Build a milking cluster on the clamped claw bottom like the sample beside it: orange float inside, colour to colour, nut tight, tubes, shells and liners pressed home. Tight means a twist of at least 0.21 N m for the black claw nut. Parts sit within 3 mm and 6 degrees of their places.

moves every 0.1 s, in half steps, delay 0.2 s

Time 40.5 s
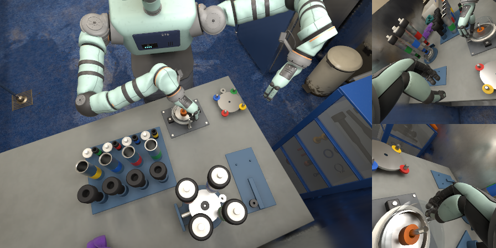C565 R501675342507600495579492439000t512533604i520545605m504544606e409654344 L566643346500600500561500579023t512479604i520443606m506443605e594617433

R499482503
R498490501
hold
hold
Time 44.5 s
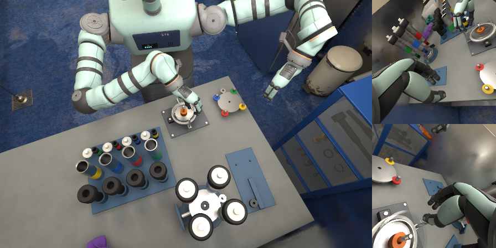C565 R501663343511599489578484440020t512523604i520555605m505556605e410647343 L566643346500600500561500579023t512479604i520443606m506443605e594617433

hold
R498490504e498490501 L498490504
R499472506e493456507 L497472507497500499500e505500492
R497454507497500499500e486426516 L498454508e508496490
R497444507e485418521 L499444510e508494483
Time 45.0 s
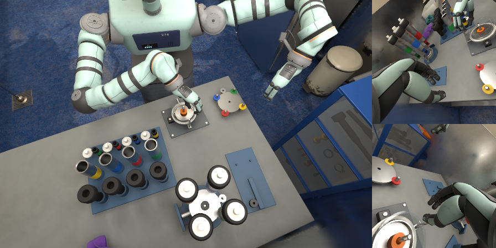C565 R502662343511599489578484440020t512523604i520555605m505556605e409642344 L566642346500600500561500579023t512479604i520443606m506443605e594617433

R498446504e488424522 L497446507e507494477
R497456499e491436520 L497456499e503490479
R498466497e493450519 L498468497e501486483
R498480497503500501500e493464519 L498482497502500499500e500484488
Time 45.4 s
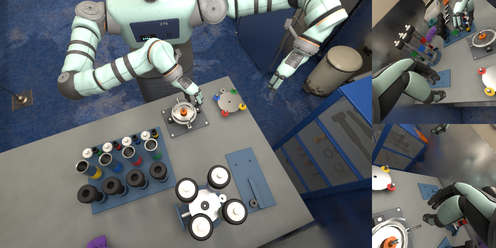C565 R502650344511598487578483440020t512523604i520555605m505556605e406624348 L566630348500600499561501579023t512479604i520443606m506443605e595613431

R497494499e496480512 L498494497e497492492
R497502502
L498500501500500500500
hold
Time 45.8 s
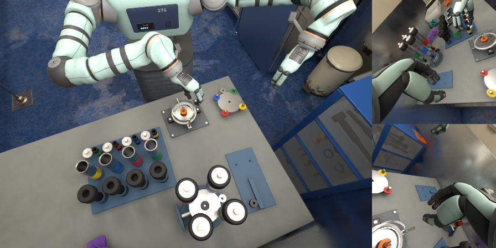C565 R501648343511599488578484440020t512523604i520555605m505556605e405619351 L566628347500600500561500579023t512479604i520443606m506443605e595611430

hold
B498500502
B489502514
B475505531
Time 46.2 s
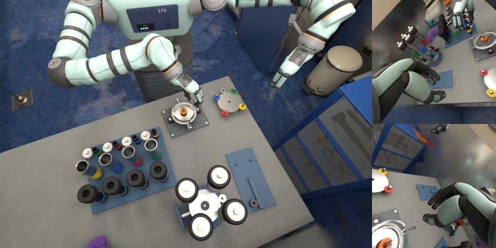C565 R502648343511599489578484440020t512523604i520555605m505556605e405619351 L566627346500600500561500579023t512479604i520443606m506443605e595611430

B462506546
B454507555
B453507558
B458507551
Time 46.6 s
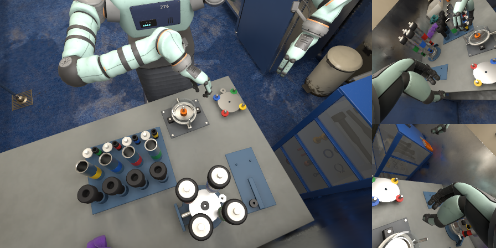C565 R514648360512599490584484449020t512523604i520555605m505556605e420619360 L578627370500600500552500585023t512479604i520443606m506443605e598610464

B469505537
B485502519
hold
hold
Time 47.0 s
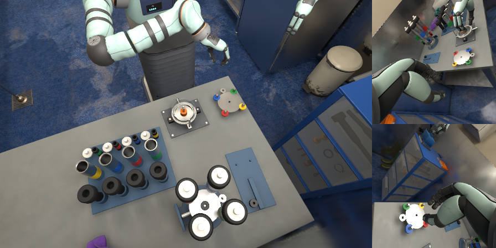C565 R527647387513599491591484461020t512523604i520555605m505556605e431620370 L588627407500600499540501592023t512479604i520443606m506443605e597611492

hold
hold
hold
hold
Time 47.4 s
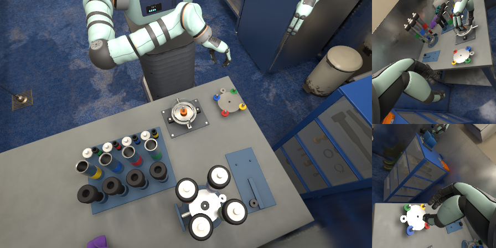C565 R527648385513599492591484461020t512523604i520555605m505556605e431619369 L589628404500600500540500592023t512479604i520443606m506443605e596611492

hold
hold
hold
R497484502t500499500i500501500m500501500 L481510493500492500500t500501500i500499500m500499500
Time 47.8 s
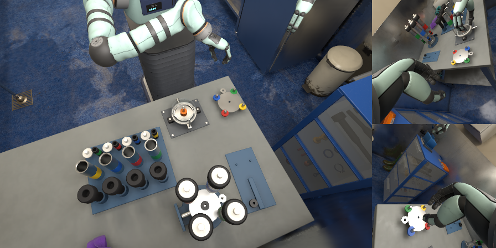C565 R527647385513599491591484461020t512523604i520555605m505556605e431619370 L588627404500600500540500592023t512479604i520443606m506443605e596611492

R495474503500498500500t500496500i500504500m500504500 L463524483500482500500t500502500i500498500m500498500
R496480493500496500500 L449534475500472500500
R499494479501494502500 L442542468500466500500
R502508468502490503500 L441546466500464500500
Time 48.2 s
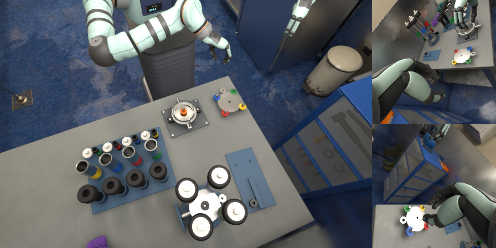C565 R527644385513599492591484462024t512521604i520557605m505558605e431617369 L584631401500600500531500595026t512480604i520441606m506442605e597612491

R506518461500488504500 L444544467499464498500
R509526454500484504500 L448542469497464499500
R511534449502482503500 L447542472498464501500
R511540446501480506500 L447544472498462501500
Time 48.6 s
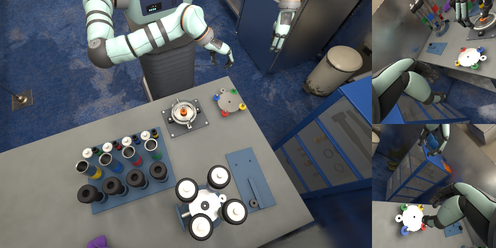C565 R528647378511599494594488469027t512520604i520559605m505559605e430622369 L572642394501600501504499600027t512480604i520441606m506441605e597616483

R511546446501478506500 L450544472500462500500
R512548448501478506500 L452544471500464500500
R512548448501478506500 L452546471498464501500
R512550450501480506500 L451550474498462501500
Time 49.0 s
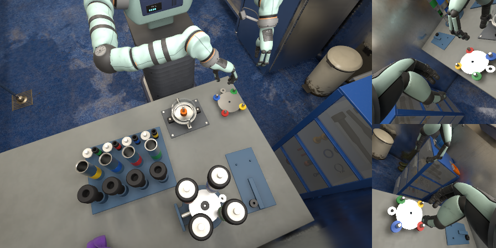C565 R532659364506600498599494487027t512520604i520559605m505559605e433629371 L560654386500600501473499596027t512480604i520441606m506441605e596622469

R510550456500480504500 L452554476499462498500
R507548463500482504500 L455560476500464500500
R505544471500486504500 L460564478498466501500
R503536482499490503500 L473558486498474501500
